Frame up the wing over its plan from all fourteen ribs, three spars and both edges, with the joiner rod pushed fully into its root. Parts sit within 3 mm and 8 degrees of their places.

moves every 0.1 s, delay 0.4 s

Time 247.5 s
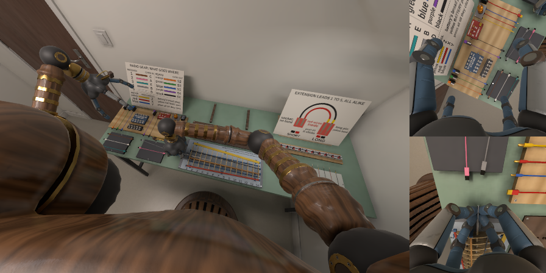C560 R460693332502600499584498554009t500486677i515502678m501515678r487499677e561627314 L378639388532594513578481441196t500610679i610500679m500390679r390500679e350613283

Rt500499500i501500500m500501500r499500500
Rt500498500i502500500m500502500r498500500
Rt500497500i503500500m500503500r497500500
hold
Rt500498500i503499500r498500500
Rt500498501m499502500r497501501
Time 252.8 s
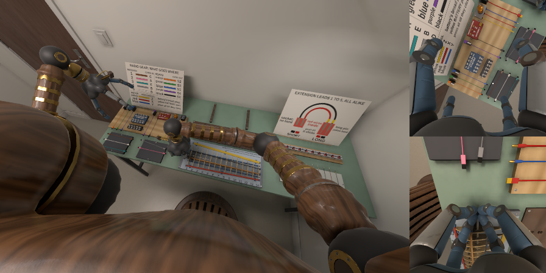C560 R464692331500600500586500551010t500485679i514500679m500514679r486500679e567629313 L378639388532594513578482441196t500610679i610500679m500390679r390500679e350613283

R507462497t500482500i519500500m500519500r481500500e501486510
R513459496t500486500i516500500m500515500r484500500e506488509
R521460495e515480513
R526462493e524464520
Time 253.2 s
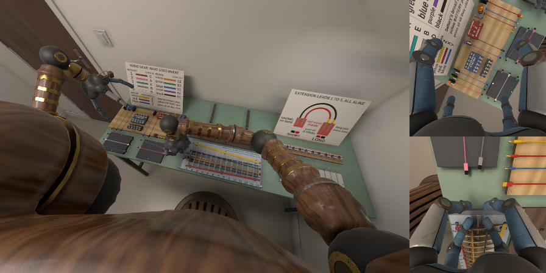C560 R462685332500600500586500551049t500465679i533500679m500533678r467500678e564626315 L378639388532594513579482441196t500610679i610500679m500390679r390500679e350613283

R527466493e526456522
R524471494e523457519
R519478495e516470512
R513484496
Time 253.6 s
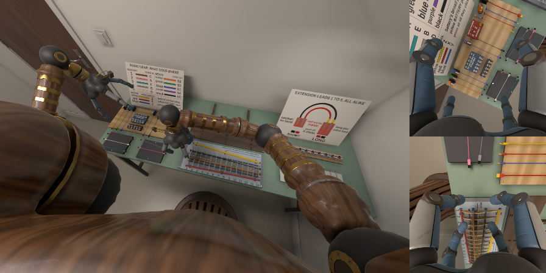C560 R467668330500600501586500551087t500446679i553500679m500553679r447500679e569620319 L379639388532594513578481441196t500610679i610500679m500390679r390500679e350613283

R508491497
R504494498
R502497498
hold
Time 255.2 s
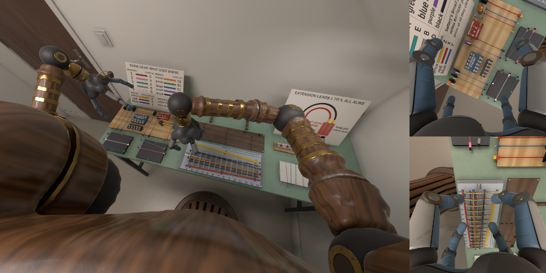C560 R479653328500600500586500551089t500445679i555500679m500554679r445500679e581602327 L378639388532594513578482441196t500610679i610500679m500390679r390500679e350613283

done
